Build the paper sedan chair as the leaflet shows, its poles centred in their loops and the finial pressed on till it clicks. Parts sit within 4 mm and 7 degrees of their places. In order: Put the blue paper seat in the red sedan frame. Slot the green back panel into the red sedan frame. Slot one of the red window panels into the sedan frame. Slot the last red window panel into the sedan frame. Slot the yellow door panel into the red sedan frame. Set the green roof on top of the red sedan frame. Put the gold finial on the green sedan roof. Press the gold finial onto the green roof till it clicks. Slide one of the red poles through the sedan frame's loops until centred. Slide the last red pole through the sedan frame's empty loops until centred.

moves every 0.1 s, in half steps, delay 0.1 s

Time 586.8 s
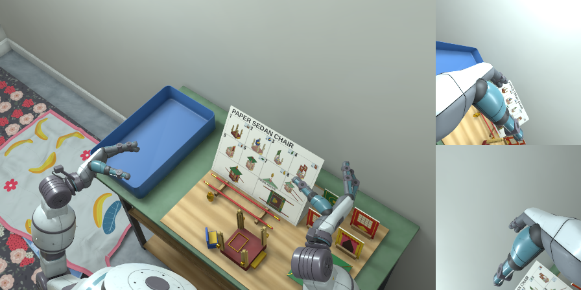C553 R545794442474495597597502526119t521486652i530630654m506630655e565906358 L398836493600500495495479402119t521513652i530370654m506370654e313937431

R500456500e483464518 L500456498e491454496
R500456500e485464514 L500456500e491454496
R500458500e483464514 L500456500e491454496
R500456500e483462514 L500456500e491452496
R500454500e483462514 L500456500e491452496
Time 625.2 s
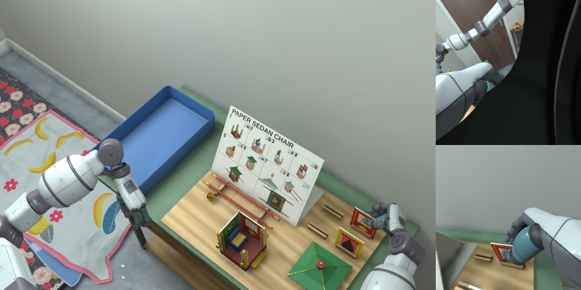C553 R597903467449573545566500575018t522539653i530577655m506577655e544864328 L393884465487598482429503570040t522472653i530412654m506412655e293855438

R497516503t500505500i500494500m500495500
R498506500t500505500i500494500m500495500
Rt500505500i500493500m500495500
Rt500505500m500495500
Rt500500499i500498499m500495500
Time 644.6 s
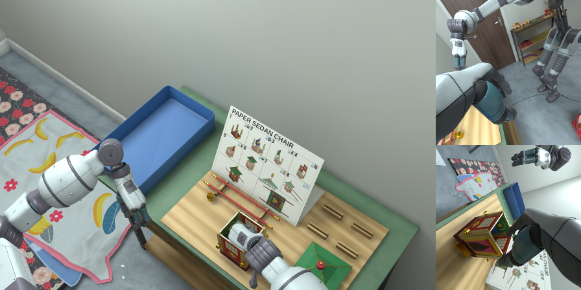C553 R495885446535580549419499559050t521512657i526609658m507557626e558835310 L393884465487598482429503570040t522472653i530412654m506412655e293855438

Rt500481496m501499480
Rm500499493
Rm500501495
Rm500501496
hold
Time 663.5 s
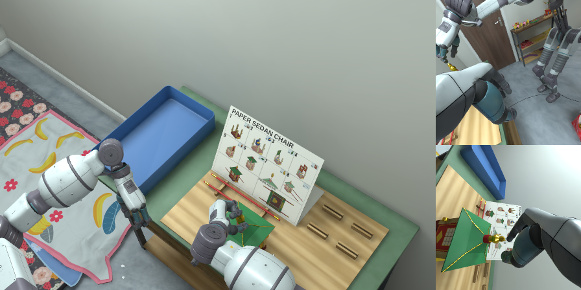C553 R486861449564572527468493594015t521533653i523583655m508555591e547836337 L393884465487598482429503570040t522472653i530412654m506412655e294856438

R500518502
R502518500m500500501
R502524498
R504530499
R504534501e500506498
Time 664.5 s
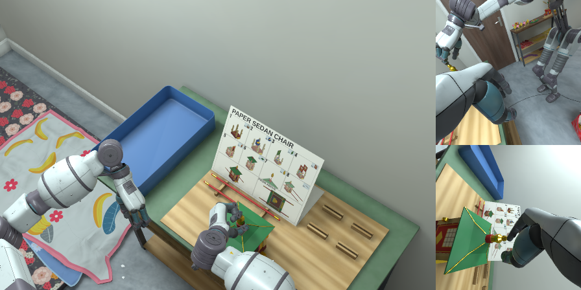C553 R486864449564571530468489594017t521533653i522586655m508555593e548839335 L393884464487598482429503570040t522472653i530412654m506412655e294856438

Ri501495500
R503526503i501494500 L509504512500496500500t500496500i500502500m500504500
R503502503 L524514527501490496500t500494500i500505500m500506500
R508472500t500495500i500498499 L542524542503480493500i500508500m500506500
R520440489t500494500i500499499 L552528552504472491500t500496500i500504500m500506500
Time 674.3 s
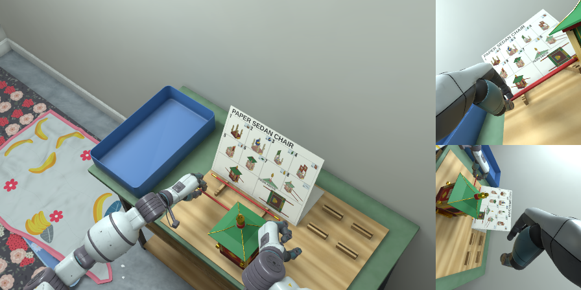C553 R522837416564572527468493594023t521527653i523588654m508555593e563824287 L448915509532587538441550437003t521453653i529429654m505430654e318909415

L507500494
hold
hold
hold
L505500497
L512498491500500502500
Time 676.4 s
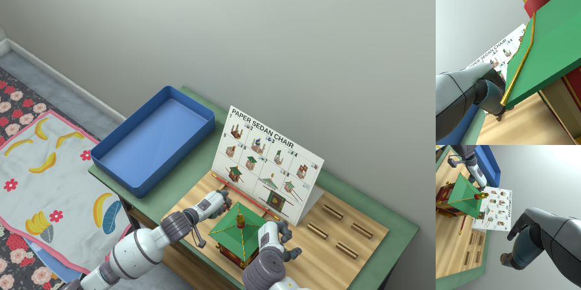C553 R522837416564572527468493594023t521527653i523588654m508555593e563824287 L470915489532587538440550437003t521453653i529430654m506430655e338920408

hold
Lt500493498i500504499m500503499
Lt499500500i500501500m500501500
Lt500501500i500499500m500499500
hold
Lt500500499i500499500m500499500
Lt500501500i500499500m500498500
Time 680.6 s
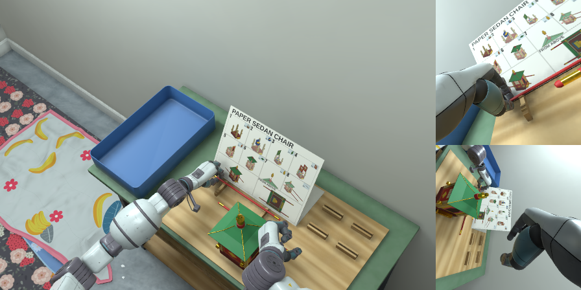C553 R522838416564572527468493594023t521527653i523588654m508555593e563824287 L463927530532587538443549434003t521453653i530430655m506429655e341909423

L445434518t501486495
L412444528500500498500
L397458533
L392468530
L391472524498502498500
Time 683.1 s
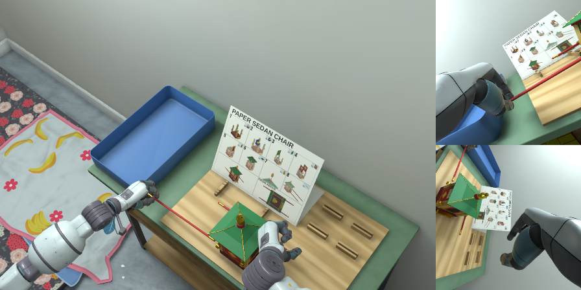C553 R522837416564572527468493594023t521527653i523588654m508555593e563824287 L402915503535587536444550434003t521453653i530430655m505430655e279894396

L503500495503502503500
L502502498
hold
hold
hold
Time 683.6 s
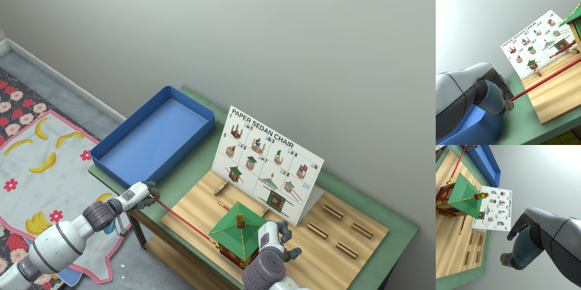C553 R522837416564572527468493594023t521527653i523588654m508555593e563824287 L403915503533587537442549435003t521453653i530430655m505430655e279893397

L502500498
L505500495
L507500492
L508500492
L508502492
L508502492
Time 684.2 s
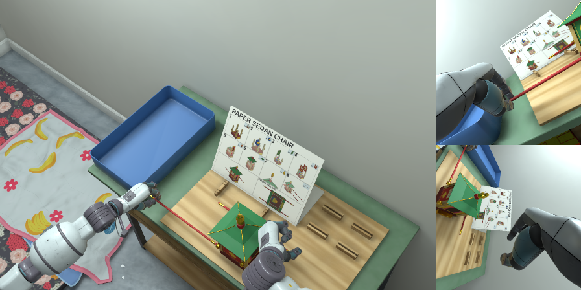C553 R522837416564572527468493594023t521527653i523588654m508555593e563824287 L404915501533587537442549435003t521453653i530430655m505430655e280894396

L507500494
Li499510496m501506497
hold
hold
L503500495
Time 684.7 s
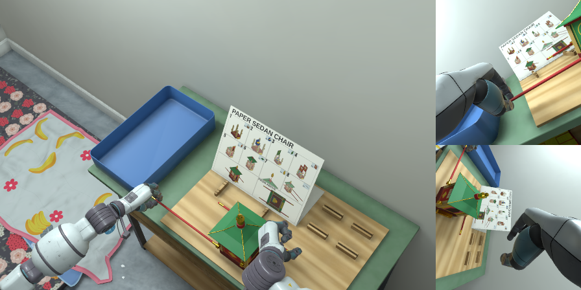C553 R522837416564572527468493594023t521527653i523588654m508555593e563824287 L406915500533587537442549435003t521453653i529430654m506430655e281896396

L510502490
L517502484
L524502480502500500500
L531502475
L536502470
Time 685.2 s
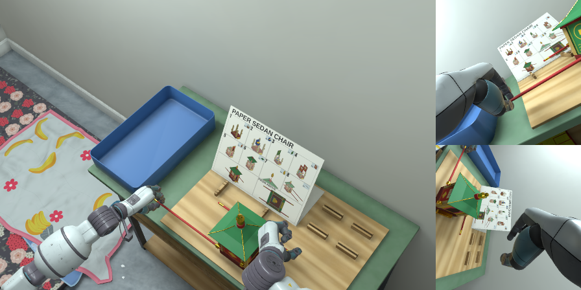C553 R522837416564572527468493594023t521527653i523588654m508555593e563824287 L409915497533587537442550435003t521453653i529430654m506430655e283899394

L541500464502500500500
L543502464
L541502464
L538500467
L531500473
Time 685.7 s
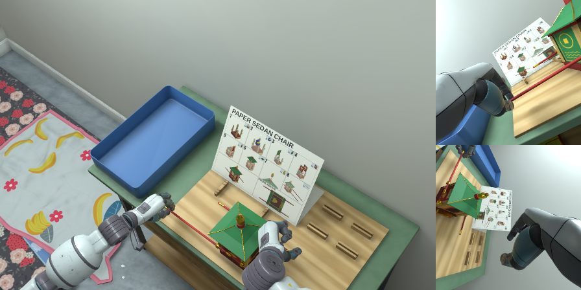C553 R522837416564572527468493594023t521527653i523588654m508555593e563824287 L419915489533586538442551436003t521453653i529430654m506430655e291908391

L524500478500502500500
L519502484
L515500486
L512498489
L510498492t500486496i500509497m500505498
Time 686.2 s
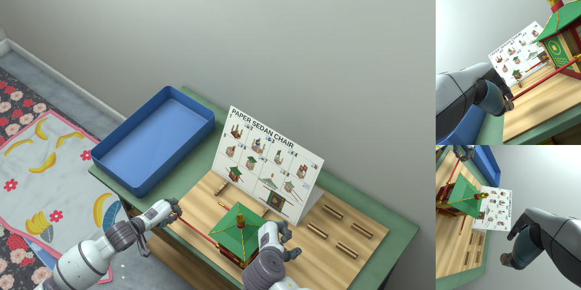C553 R522837416564572527468493594023t521527653i523588654m508555593e563824287 L425916483534586538442551436003t521453653i529430654m506430654e296912389

hold
hold
L500502500
hold
hold
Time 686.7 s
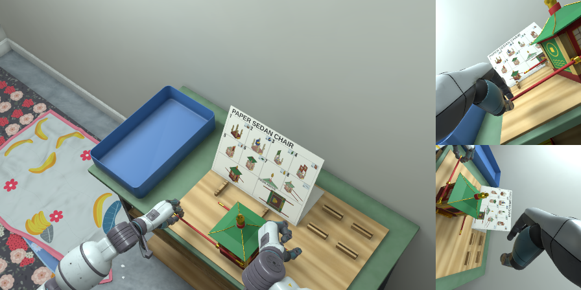C553 R522837416564572527468493594023t521527653i523588654m508555593e563824287 L426915482534586538442551437003t521453653i529430655m506430655e297913389

hold
L505498495500500502500
L512496489
L521496483500498502500
L528498478
L534500470
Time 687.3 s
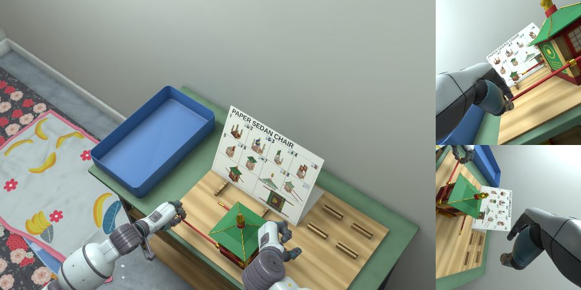C553 R522837416564572527468493594023t521527653i523588654m508555593e563824287 L429915480532587538441550436003t521453653i529430655m506430655e299915389

L539500465
L543500462
L547500461
L545500462
L543500464
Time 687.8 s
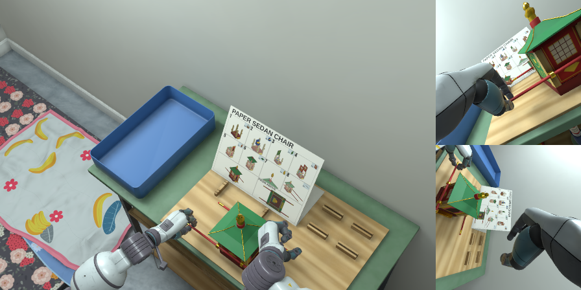C553 R522837416564572527468493594023t521527653i523588654m508555593e563824287 L440915471532587538442550436003t521453653i529430655m506430655e309922386

L536500470
L529500473
L519500484
L512500489
hold
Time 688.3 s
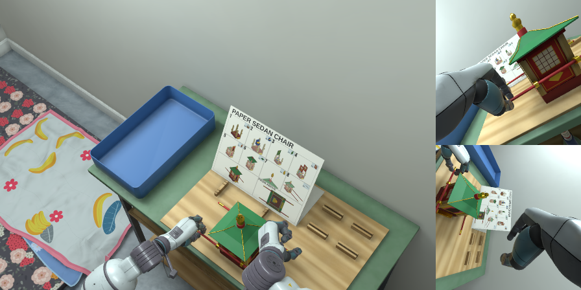C553 R522837416564572527468493594023t521527653i523588654m508555593e563824287 L447915464532586539442550436003t521453653i529430655m506430655e318927382

L502500498
hold
hold
Lt500493498i500505499m500503499
Lt500501500i500501500m500501500
Li500499500m500499500
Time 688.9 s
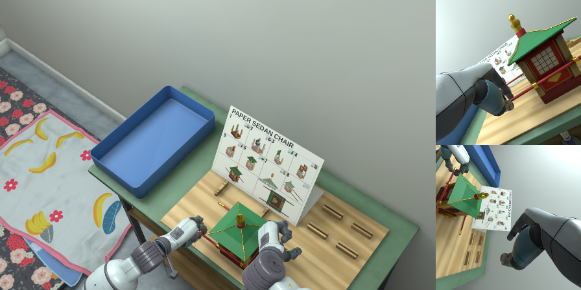C553 R522837416564572527468493594023t521527653i523588654m508555593e563824287 L448915464532586538441550436003t521453654i529429655m505430655e319927382

hold
Lt500500499i500499500m500498500
Lt500501500i500499500
Lt500504500i500495500m500496500
Lt500504500i500496499
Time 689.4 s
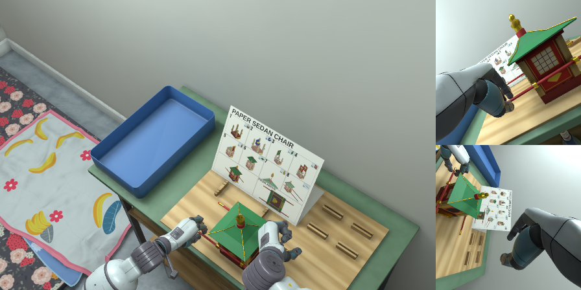C553 R522837416564572527468493594023t521527653i523588654m508555593e563824287 L448915464532587538441550436008t521456653i529427655m505428655e319927382

hold
Li500501500
L495488495t501503500i500499500m500498499
L485466487t501506500i500495500m500495499
L467444491t500509500i500491500m500492500
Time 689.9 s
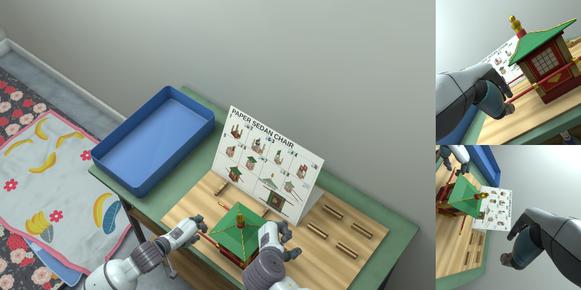C553 R523838416564572527468493594023t521527653i523588654m508555593e563824287 L447913463532587538441550436017t521461653i529424654m505423654e318927382

L444432506t500510500i500490500m500490500
L426432526t500511500i500490500m500489500
L417436541t500511500i500489500m500489500e417440543
L417442549t500511500i500489500m500489500e414434539
L415446551t500511500i500489500m500490500e417434531
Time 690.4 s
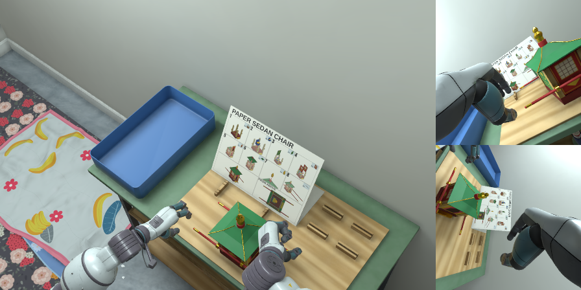C553 R522837416564572527468493594023t521527653i523588654m508555593e563824287 L431897468532586539442550436049t521477653i529407654m505407655e306918389

L421450550t500511500i500490500m500490500
L426456547t500511500i500489500m500490500
L440462542t500511500i500489500m500489500
L452474533t500511500i500489500m500489500
L468482521502500500500t500511500i500490500m501489500
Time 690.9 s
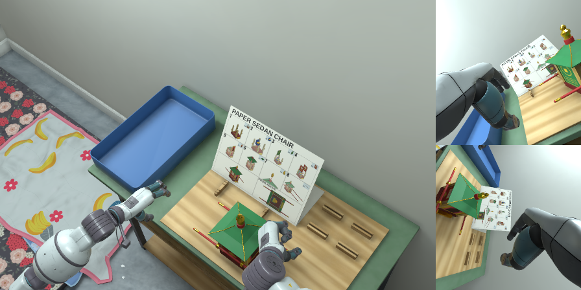C553 R522837416564572527468493594023t521527653i523588654m508555593e563824287 L412886480533587538442550436084t521494654i530389655m505390655e288903395

L484492510t500511500i500490500m501489500
Lt501511500i500490500m500489500
Lt501510499i500490499m500490500
Lt500507499m500493500
Lt500503499
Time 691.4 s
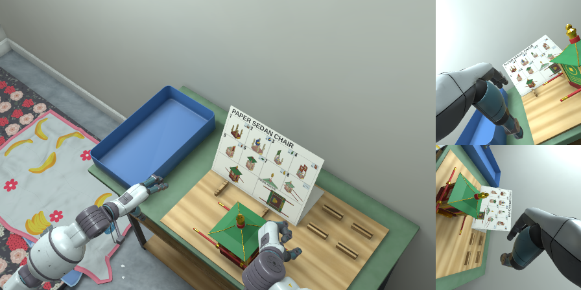C553 R523837416564572527468493594023t521527653i523588654m508555593e563824287 L409884482533586539442551437119t522512652i530372654m506372655e284900395

hold
hold
hold
hold
hold
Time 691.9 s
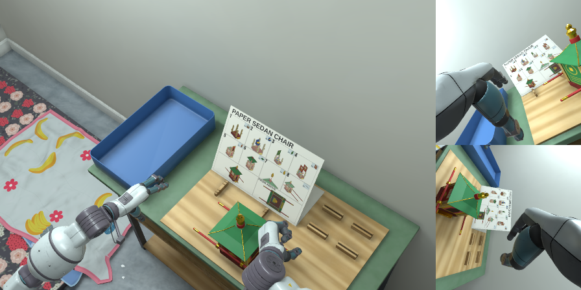C553 R522837416564572527468493594023t521527653i523588654m508555593e563824287 L409884482533586539442551437119t522514652i530370654m506370655e285900395

hold
hold
hold
hold
hold
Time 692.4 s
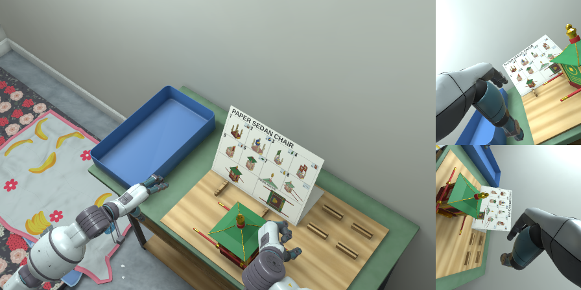C553 R522837416564572527468493594023t521527653i523588654m508555593e563824287 L409884482533586539442551437119t522514652i530370654m506370655e285900395

done
